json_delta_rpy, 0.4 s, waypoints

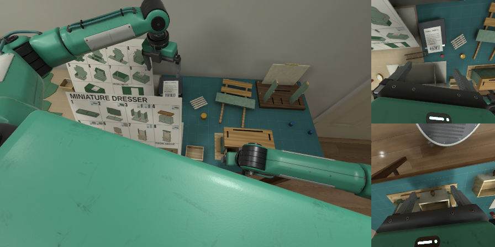R 362 -113 50, 21 5 -98, -25 97 0, 90. L 557 260 259, 0 0 -100, 0 -100 0, 110. Base. Camera 116 21 752, 44 15 -89, 32 -95 0

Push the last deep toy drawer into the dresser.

{"right": {"position": {"x": -27.7, "y": 27.9, "z": -2.2}, "rotation": {"roll": 0.9, "pitch": -3.5, "yaw": 0.3}}, "left": {"position": {"x": -0.1, "y": -0.1, "z": 0.3}}}
